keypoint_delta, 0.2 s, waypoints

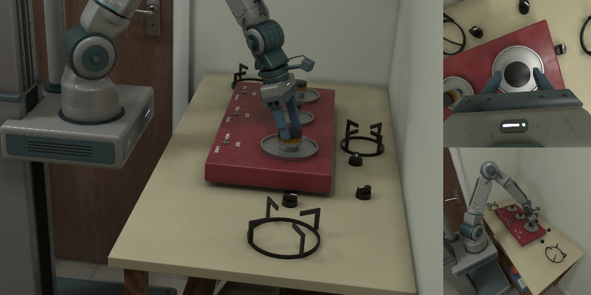R 186 691 1590, 32 94 -15, -40 -1 -92, 69. Base. Camera 1627, 1 42 91, 100 -3 0

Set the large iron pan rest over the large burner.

R502479485494502507501502504 B500500500
